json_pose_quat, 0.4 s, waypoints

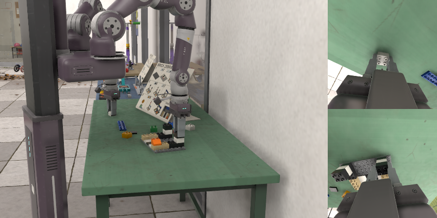R 329 -223 64, -1 0 -100, -15 -99 0, 31. L 301 435 20, 0 0 -100, 11 -99 0, 31. Base. Camera -422 -1460 480, 47 85 -22, 88 -48 0
{"right": {"position": [0.329, -0.223, 0.064], "rotation": [0.002, 0.997, -0.073, -0.003], "gripper": 0.031}, "left": {"position": [0.301, 0.435, 0.020], "rotation": [0.001, -0.999, -0.054, -0.001], "gripper": 0.031}, "base": [0.000, 0.000, 0.000]}

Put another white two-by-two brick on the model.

{"right": {"position": [0.329, -0.222, 0.063], "rotation": [0.003, 0.997, -0.077, -0.003], "gripper": 0.049}, "left": {"position": [0.304, 0.415, 0.044], "rotation": [0.004, -0.999, -0.047, -0.003], "gripper": 0.001}}
